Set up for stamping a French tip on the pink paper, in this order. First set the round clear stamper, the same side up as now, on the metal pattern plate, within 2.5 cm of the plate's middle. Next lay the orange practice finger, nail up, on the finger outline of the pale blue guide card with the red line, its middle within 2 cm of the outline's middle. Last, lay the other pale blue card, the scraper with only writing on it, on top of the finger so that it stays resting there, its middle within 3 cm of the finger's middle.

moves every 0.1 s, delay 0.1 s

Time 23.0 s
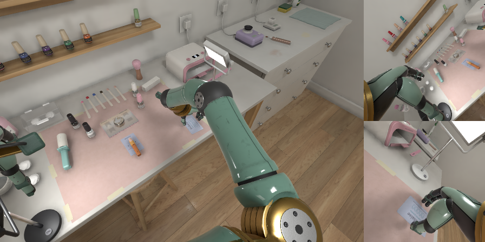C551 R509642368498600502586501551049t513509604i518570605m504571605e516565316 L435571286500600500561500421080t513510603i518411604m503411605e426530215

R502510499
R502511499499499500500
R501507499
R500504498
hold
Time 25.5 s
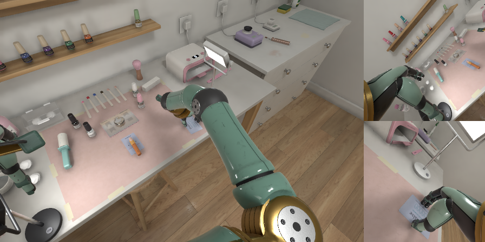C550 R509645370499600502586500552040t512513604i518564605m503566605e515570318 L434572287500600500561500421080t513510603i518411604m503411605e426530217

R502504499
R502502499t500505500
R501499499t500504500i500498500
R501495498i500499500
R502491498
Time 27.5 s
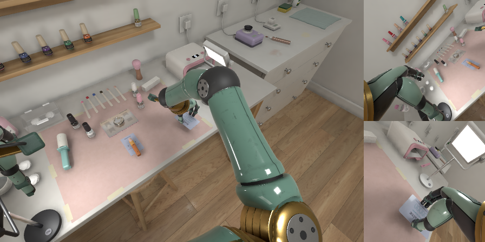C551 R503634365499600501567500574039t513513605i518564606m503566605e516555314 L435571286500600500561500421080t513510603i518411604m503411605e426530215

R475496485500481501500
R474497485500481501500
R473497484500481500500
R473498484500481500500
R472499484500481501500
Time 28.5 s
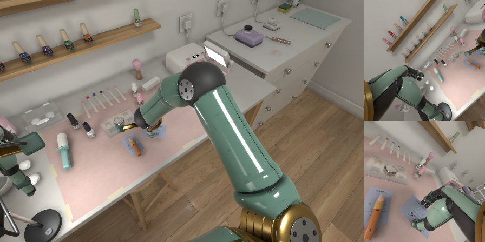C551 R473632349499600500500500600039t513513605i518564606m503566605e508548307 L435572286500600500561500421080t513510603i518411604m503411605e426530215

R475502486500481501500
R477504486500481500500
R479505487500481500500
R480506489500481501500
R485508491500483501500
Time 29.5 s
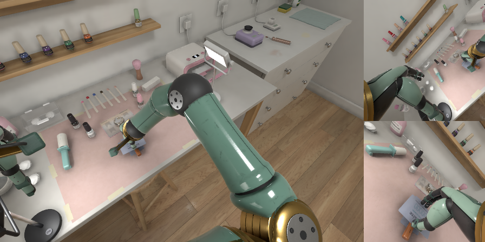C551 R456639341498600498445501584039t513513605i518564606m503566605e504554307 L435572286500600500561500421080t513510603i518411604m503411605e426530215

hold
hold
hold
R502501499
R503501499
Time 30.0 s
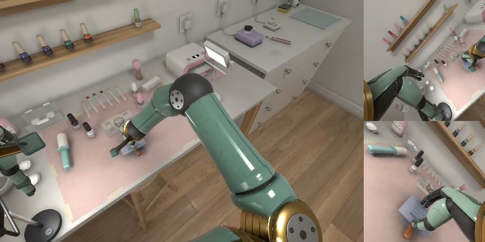C551 R456639341498600498445501583039t513513605i518564606m503566605e505554308 L435572286500600500561500421080t513510603i518411604m503411605e426530215

R503501499
hold
hold
R502502499
R503504500
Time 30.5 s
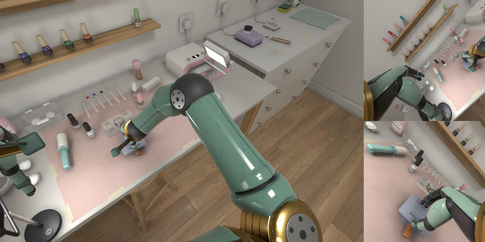C551 R456639341498600498445501583039t513513605i518564606m503566605e505554308 L435572286500600500561500421080t513510603i518411604m503411605e426530215

R503504500
R502503499
hold
hold
hold
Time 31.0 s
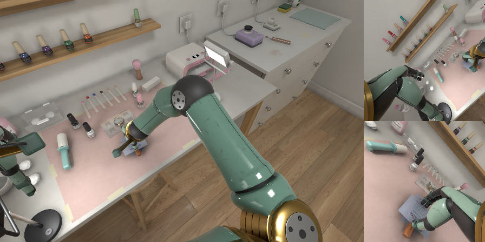C551 R457641341498600498445501583039t513513605i518564606m503566605e505556309 L435572286500600500561500421080t513510603i518411604m503411605e426530215

Rt500501500i500500499
Rt500497500i500504500m500503500
Rt500493500i500508500m500506500
Rt500492499i500508500m500507500
hold
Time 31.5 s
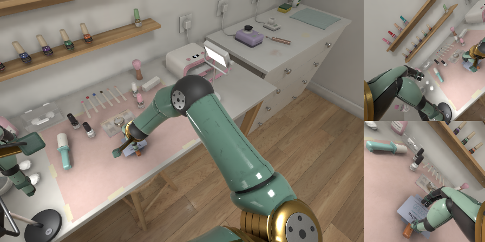C551 R457641341498600498445501583048t513509605i518570605m503570605e505556309 L435572286500600500561500421080t513510603i518411604m503411605e426530215

Rt500497500
Ri500501500
hold
R502498498
R502494498
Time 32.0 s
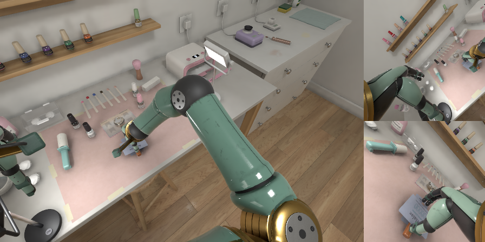C551 R457641341498600498445501583056t513505605i518573605m503573605e505556309 L435572286500600500561500421080t513510603i518411604m503411605e426530215

R502489499
R501485498
R501477498
R502467498500499500500e503478489
R501462498e510478492
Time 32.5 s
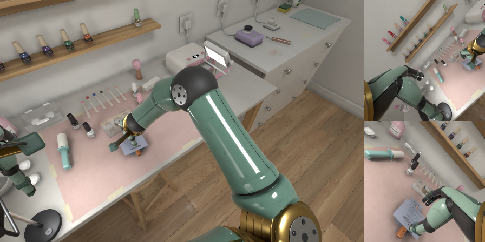C551 R457631341498600498445501583056t513505605i518573605m503573605e506549306 L435572286500600500561500421080t513510603i518411604m503411605e426530215

R502461499500498500500
R502467498500497499500
R502477498
R501487498500499500500
R501495498
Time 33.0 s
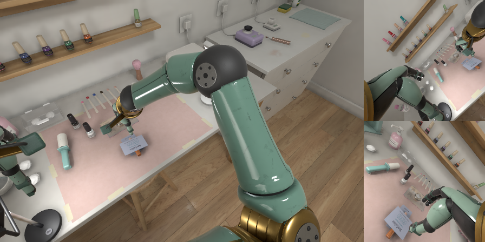C551 R457614341499600498442501581056t513505605i518573605m503573605e513540303 L435572286500600500561500421080t513510603i518411604m503411605e426530215

hold
hold
R501500499
hold
hold
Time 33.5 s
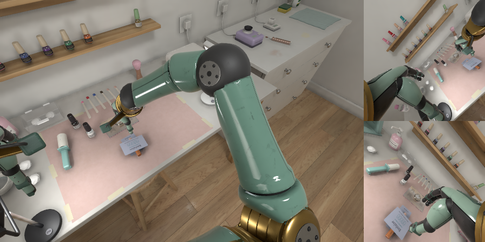C551 R457614341499600498442501581056t513505605i518573605m503573605e514539303 L435572286500600500561500421080t513510603i518411604m503411605e426530215

hold
hold
hold
hold
hold
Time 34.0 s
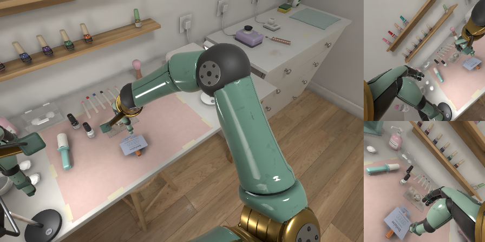C551 R457614341499600498442501581056t513505605i518573605m503573605e514539303 L435572286500600500561500421080t513510603i518411604m503411605e426530215

hold
hold
hold
hold
hold
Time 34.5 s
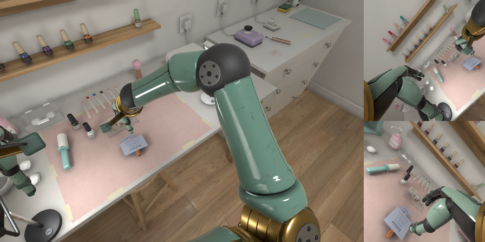C551 R457614341499600498442501581056t513505605i518573605m503573605e514539303 L435572286500600500561500421080t513510603i518411604m503411605e426530215

done
